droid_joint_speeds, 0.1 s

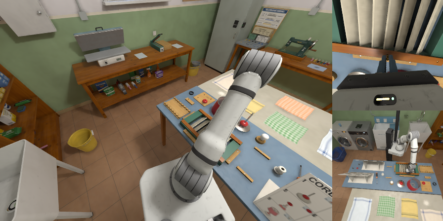R joints 57 39 110 0 30 3, 336 -419 77, 0 0 -100, 86 51 0, 8. Torso joints 604. Base. Camera -3 126 772, 63 -21 -75, -32 -95 0

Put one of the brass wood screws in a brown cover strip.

[-0.01, -0.04, 0.04, 0.00, 0.00, 0.01, 1.00, 0.000, 0.000, 0.000, 0.00]
